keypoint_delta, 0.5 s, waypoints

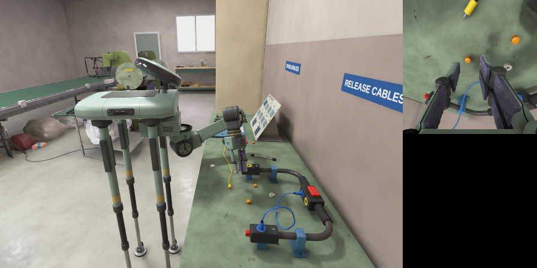R 159 503 867, 13 94 -33, 84 8 54, 30. Base. Camera 633, -1 36 93, 100 2 0

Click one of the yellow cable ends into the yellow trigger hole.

R480542495467520596483510535 B500500500
